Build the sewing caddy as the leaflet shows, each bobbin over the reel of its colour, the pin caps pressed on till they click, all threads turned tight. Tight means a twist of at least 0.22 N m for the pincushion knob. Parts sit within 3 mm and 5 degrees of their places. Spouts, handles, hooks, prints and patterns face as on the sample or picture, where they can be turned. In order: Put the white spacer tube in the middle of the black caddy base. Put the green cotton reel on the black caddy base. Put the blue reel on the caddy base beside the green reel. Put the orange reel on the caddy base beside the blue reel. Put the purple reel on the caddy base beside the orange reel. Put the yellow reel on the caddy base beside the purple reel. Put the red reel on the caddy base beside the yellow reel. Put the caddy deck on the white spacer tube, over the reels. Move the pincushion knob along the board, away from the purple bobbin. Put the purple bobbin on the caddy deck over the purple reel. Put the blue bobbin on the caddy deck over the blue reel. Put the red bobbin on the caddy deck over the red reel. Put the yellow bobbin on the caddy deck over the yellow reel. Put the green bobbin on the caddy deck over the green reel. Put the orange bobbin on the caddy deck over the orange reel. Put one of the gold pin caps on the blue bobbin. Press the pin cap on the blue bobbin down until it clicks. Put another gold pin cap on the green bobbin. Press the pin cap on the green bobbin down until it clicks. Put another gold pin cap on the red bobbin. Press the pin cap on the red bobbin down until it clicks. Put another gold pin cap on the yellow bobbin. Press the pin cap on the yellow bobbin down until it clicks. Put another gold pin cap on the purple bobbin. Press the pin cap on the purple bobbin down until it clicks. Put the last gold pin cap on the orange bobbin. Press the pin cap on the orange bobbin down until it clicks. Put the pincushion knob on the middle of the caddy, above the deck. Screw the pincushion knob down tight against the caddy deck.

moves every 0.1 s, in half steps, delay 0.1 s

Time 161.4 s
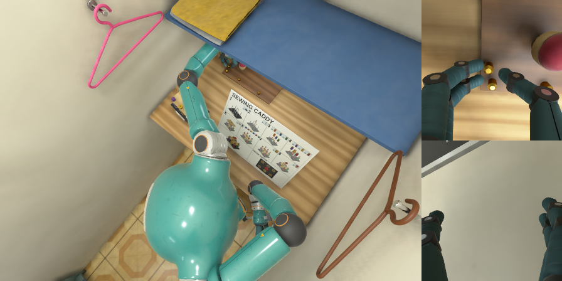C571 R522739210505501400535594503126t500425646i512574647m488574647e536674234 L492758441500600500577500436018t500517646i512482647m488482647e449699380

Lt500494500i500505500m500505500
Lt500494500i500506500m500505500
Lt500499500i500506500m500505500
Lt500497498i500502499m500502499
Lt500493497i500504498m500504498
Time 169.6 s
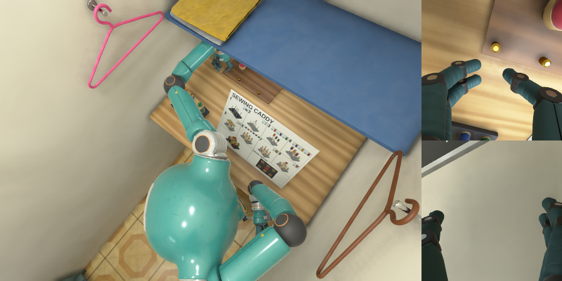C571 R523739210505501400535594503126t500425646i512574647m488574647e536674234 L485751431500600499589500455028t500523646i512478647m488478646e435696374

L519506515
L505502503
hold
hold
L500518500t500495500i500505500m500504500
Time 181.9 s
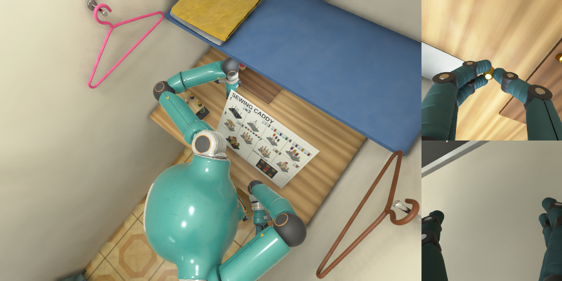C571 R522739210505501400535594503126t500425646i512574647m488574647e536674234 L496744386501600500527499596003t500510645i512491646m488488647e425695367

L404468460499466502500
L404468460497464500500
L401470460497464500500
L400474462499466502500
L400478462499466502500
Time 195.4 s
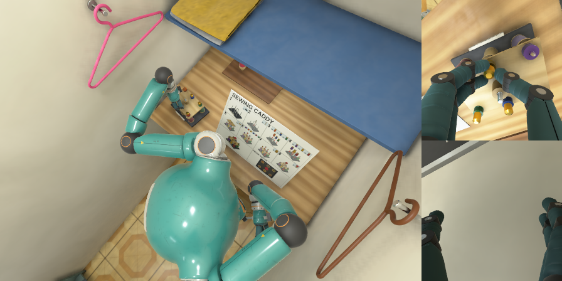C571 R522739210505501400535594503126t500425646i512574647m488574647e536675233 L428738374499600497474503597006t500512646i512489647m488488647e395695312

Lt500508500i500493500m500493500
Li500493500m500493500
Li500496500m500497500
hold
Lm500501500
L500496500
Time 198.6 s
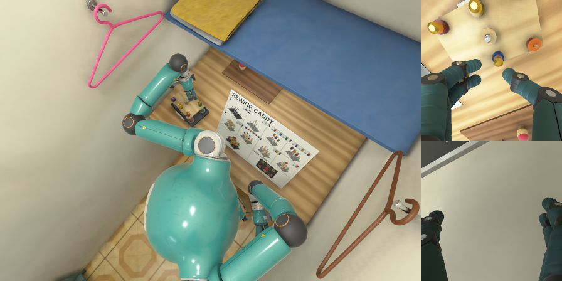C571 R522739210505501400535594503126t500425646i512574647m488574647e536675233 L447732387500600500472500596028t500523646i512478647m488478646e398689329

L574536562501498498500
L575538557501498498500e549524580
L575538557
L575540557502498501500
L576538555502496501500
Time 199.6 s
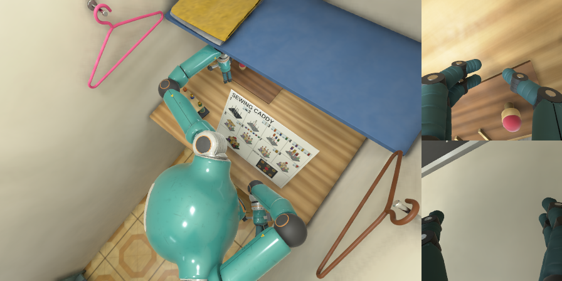C571 R522739210505501400535594503126t500425646i512574647m488574647e536675233 L488750419500600499468501595028t500523646i512478647m488478646e430696370

L533506523
L515502510
hold
hold
hold
B498502500
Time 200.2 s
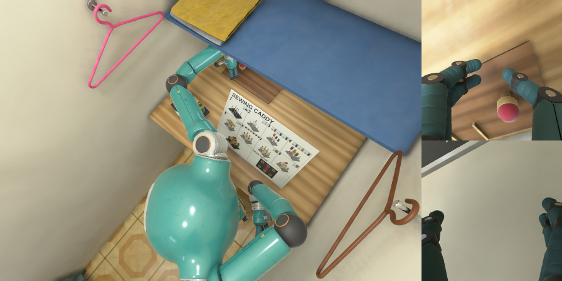C571 R522739210505501400535594503126t500425646i512574647m488574647e536675233 L494751423500600500468500595028t500523646i512478647m488478646e438697375

B494509500
B488517500
B483524500
B480528500
B481527499
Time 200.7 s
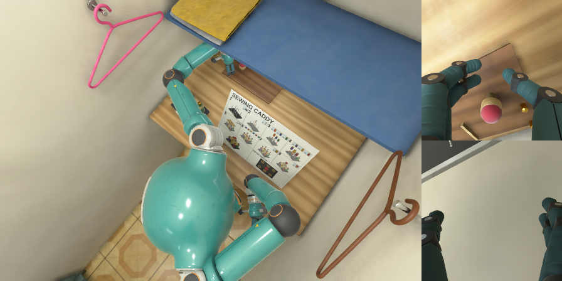C571 R518739218505501400535594503126t500425646i512574647m488574647e532675240 L489751432500600500468500595028t500523646i512478647m488478646e433697382

B484523499
L502498497 B489516500
B495507500
hold
hold
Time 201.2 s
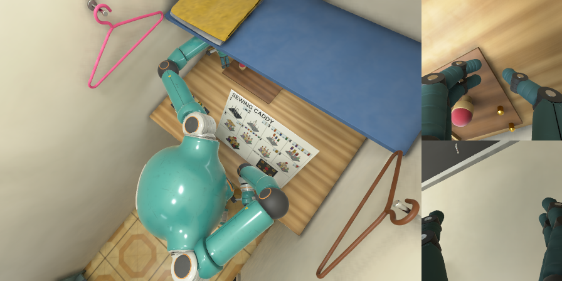C571 R512738229505501400535594502126t500425646i512574647m488574647e526675252 L484751442501600500468500595028t500523646i512478647m488478646e427697393

hold
hold
hold
hold
hold
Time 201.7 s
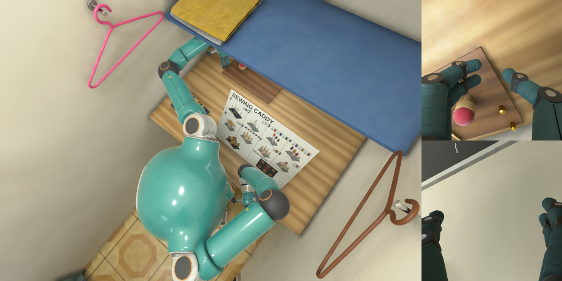C571 R512739228505501400535594503126t500425646i512574647m488574647e526675251 L484751441500600500468500595028t500523646i512478647m488478646e428697393

L532502524
L565502550500498500500
L581502559
L577500558502498501500
L573500556502498501500
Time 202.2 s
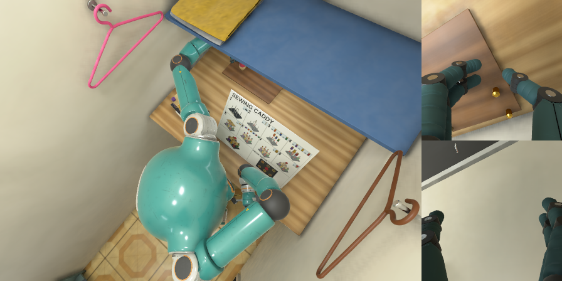C571 R512739228505501400535594503126t500425646i512574647m488574647e526675251 L498752451500600499467501594028t500523646i512478647m488478646e441696399

L565500550
L539498532
L514498512
hold
hold
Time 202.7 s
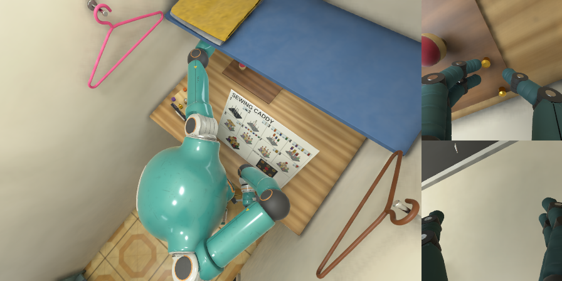C571 R512739228505501400535594503126t500425646i512574647m488574647e526675251 L509752460500600500466500594028t500523646i512478647m488478646e461693403

L502520494500498500500t500495500i500505500m500504500
L506536492t500494500m500505500
L505538493t500494500i500506500
L501532498t500494500i500506500m500505500
L498518499t500494500i500506500m500505500
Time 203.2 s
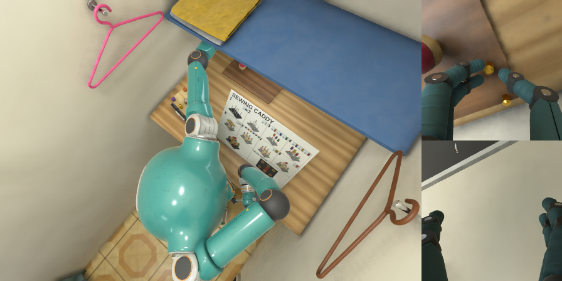C571 R512739228505501400535594503126t500425646i512574647m488574647e526675251 L510758459500600500465500594017t500517646i512484647m488482646e461696403

L500506500t500494500i500506500m500505500
Lt500494500i500506500m500505500
Lt500499500i500503500m500505500
Lt500497499i500503499m500501500
Lt500493496i500505497m500503498
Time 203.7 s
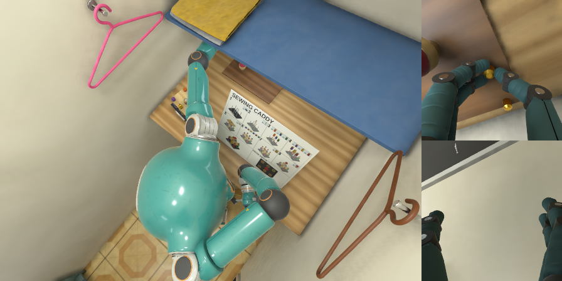C571 R512739228505501400535594503126t500425646i512574647m488574647e526675251 L510760458500600500465500594007t500512647i512489648m488488647e461697403

L500494500t500490495i500507496m500505497
L500468500i500506497m500506497
L495440497i500507498m500507498
L472438478t500492497e453484494
L446452458e419496487
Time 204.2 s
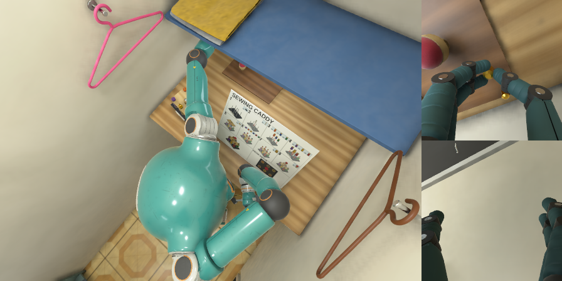C571 R512739228505501400535594503126t500425646i512574647m488574647e526675251 L509753458500600500465500594004t500510645i512490646m488488646e460694403

L425472443500498500500t500491497i500507497m500507497e397504480
L416486435t500491496m500508497e390506470
L413498432498498499500
L413502432497496501500
L413504432
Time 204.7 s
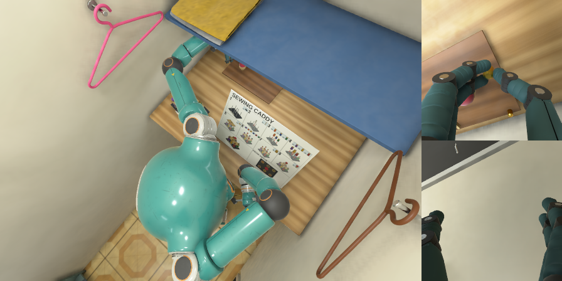C571 R512739228505501400535594502126t500425646i512574647m488574647e526675251 L488746441500600501464499593003t500510645i512491647m488488647e433695396

L414504431
L414502431498498499500
L413500432
L413498432497498501500
L414494431499498502500
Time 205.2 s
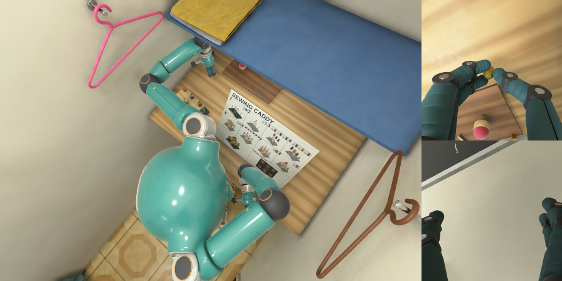C571 R512739228505501400535594503126t500425646i512574647m488574647e526675251 L464746422501600501462500592003t500510645i512491647m488488647e408696378

L417488430499498502500e437498412
L419478431497498501500
L425462436497498501500
L433446439
L430448439500496500500
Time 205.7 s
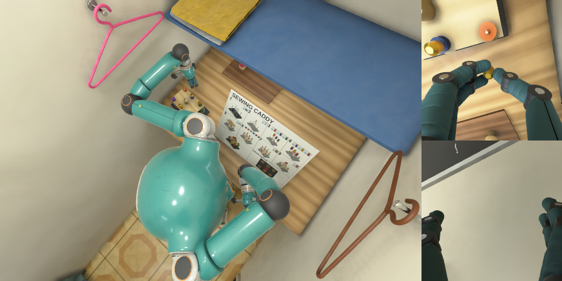C571 R512739228505501400535594503126t500425646i512574647m488574647e526675251 L442739404500600500460500592003t500510645i512491647m488488647e391694354

L422460441
L417480445
L418500450497498501500e486514408
L436512463e493524429
L458518476
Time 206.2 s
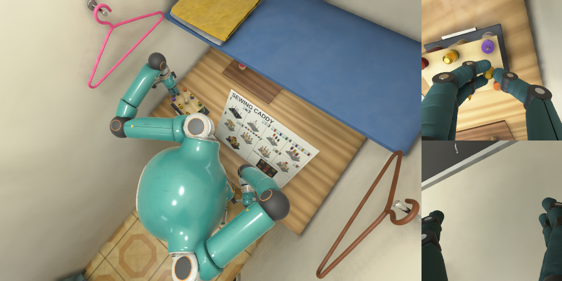C571 R512739228505501400535594503126t500425646i512574647m488574647e526675251 L421732389500600500458500591003t500510645i512491647m488488647e384691328

L481514489
hold
L500500500
hold
L500500500
L500504500495500497500
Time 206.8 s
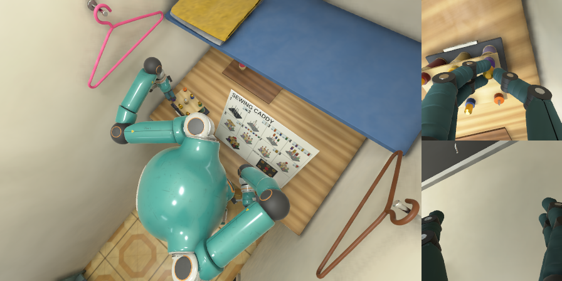C571 R512739228505501400535594503126t500425646i512574647m488574647e526675251 L417734386500600500458500591003t500510645i512491647m488488647e384693322

L502508501493500493500
L501510503
L500510500498500499500
L500508500
L500508500
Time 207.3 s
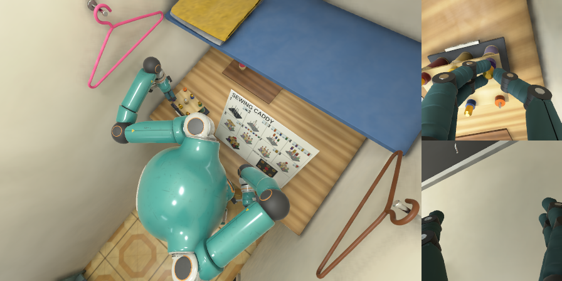C571 R512739228505501400535594503126t500425646i512574647m488574647e526675251 L417736386503600496458505591003t500510645i512491646m488488647e384694323

L500510500t500492497m500509496
L500508500
L502504501
hold
hold
L500500500
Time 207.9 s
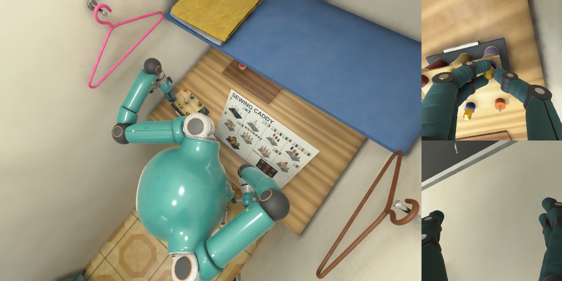C571 R512739228505501400535594503126t500425646i512574647m488574647e526675251 L417738386503600496458505590003t500510645i512491646m488489646e384695323

hold
hold
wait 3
Lt500495498i500503499m500504498
L502500501t500501500i500501500m500501500
Lt500502500i500498500m500499500
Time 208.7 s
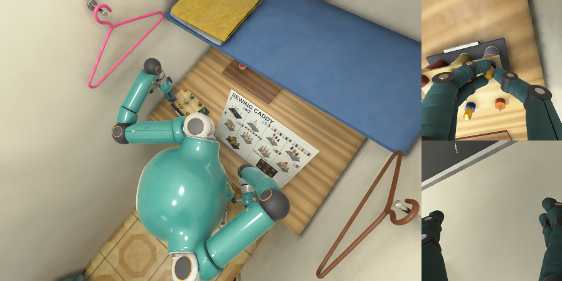C571 R512739228505501400535594503126t500425646i512574647m488574647e526675251 L417738386503600496458505591003t500510645i512491646m488488646e384695322

Lt500503500i500497500m500498500
Lt500503500i500496500m500496500
Lt500507500i500492500m500493500
Li500492500m500493500
Lm500497500
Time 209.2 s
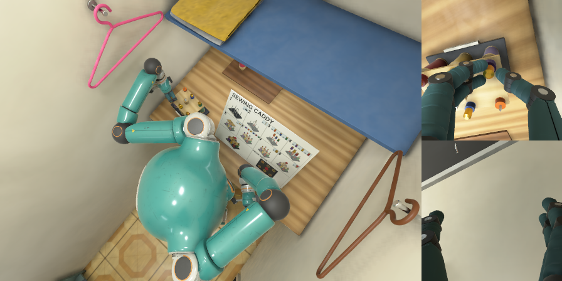C571 R512739228505501400535594503126t500425646i512574647m488574647e526675251 L417738386503600496458505591013t500515646i512486647m488484646e384695323

Li500498500m500501500
Li500501500m500501500
L500496500
L499488497i500501500
L503482492502500501500
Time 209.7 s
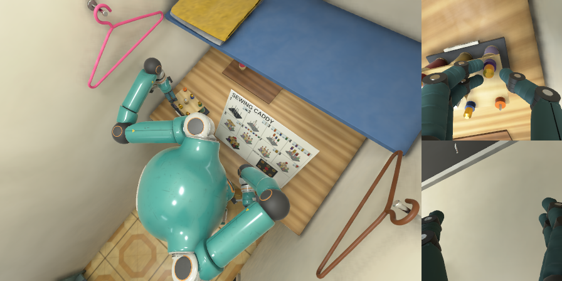C571 R512739228505501400535594503126t500425646i512574647m488574647e526675251 L417737386503600496458505591021t500519646i512481647m488481646e384695323

L509476484507500505500
L510480478507500505500
L513492475e501504481
L511508481
L503522495
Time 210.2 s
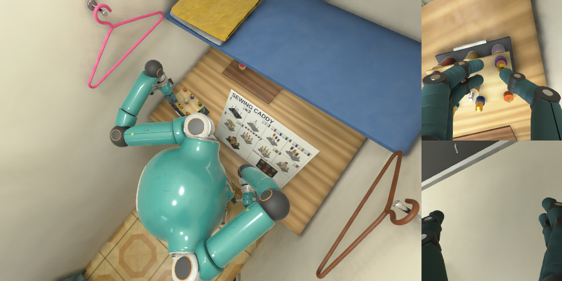C571 R512739228505501400535594503126t500425646i512574647m488574647e526675251 L420733381501600500458500591021t500519646i512481647m488481646e384693319

L499526504
L499530504t500502501
L502532501t500504502
Lt500506503
L502528497t500508505
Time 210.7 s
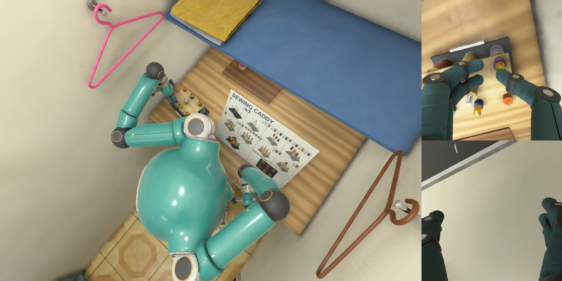C571 R512739227505501400535594503126t500425646i512574647m488574647e526675251 L419735382499600502458498591016t500514642i512481647m488481646e384695318

Lt500509505
Lt500510506
L503520495t500516506i500497500m500497500
L506506492t500517506
L506496492t500518505i500497500
L502486497t500515504e499496504
